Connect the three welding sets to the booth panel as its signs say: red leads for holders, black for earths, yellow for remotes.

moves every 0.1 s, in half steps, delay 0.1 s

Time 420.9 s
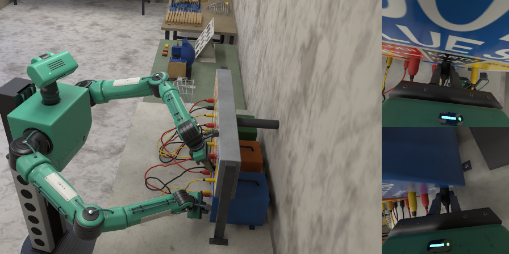C535 R535815535553570547497557418021e424762466 L536763544551586497495500400022e475713633

hold
L496500502
hold
hold
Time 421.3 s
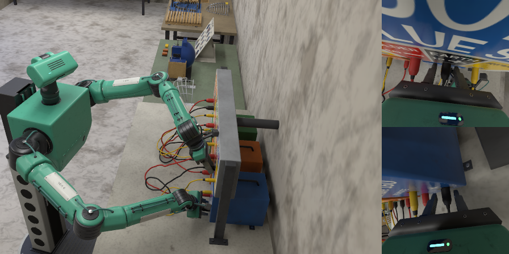C535 R535815536554570547497557418042e424761466 L536763545551586497495499400043e474713633

hold
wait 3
L497498499
R497502499
hold
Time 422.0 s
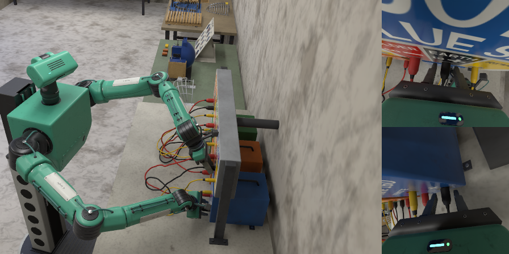C535 R534815536554570547497557418042e424761466 L535762544551586497495499400043e474713633

R498500501
hold
R497498499 L496500502
R485484490e490486485 L487482500
R472468477e476476468 L474462503
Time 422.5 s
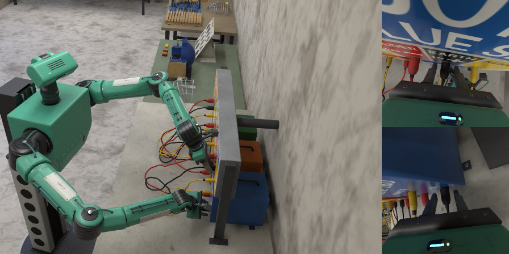C535 R534814535554570547497557418042e423760465 L535761544551586497495499400043e474712633

R460456456497500499500e467470456 L462454502
R451458435494498501500e456470449 L458460502
R449460423490498503500 L460470501
R448464417488500504500 L462480502
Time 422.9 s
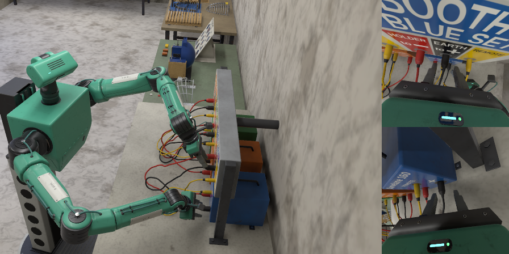C535 R524805522553572544497554416042e414754454 L527753544551586497495499400043e473706636

R445462416486500503500 L461484503
R445456419485498501500e438464452 L459484504
R443446428487498500500e440458457 L446480504
R444436439491500500500 L433476507e490472510
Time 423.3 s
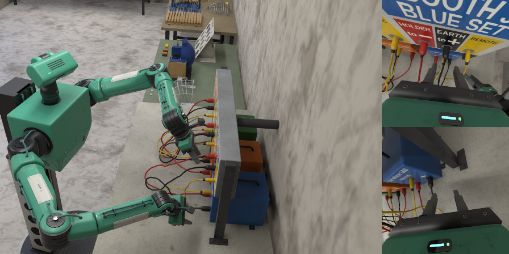C535 R513795505552577537497545411042e401746443 L518749545551586497495499400043e471703638

R449424457489502501500 L423478512e489470517
R455412472488502502500 L417480520e490472524
R461406487485502501500 L418488529501502502500e491478530
R465402494482502501500 L420490532e492478532
